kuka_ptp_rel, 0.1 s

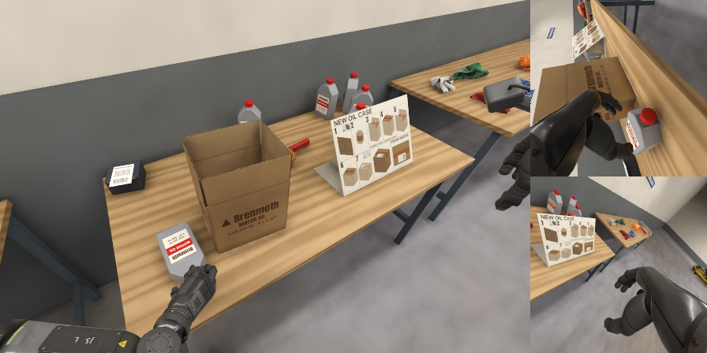R joints 120 81 -87 140 71 -111 88, 329 -367 1220, 11 -9 -99, 75 -64 14, 58, tips 15 10 125, 24 83 125, 6 83 125, -10 40 66, -22 39 60. L joints 40 50 -104 127 -34 -79 35, 339 187 863, 64 51 -57, -61 79 1, 62, tips 15 -8 124, 24 -85 125, 6 -85 125, -10 -40 66, -21 -39 60. Torso joints 385. Base. Head 0 43. Camera 73 -1 1482, 73 0 -69, 0 -100 0

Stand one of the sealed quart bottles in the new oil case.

R: GRIP(58.5)
L: PTP_REL {A1 -0.83, A2 -0.84, A3 -0.52, A4 -1.46, A5 -1.19, A6 0.52, A7 0.74}
L: GRIP(62.6)
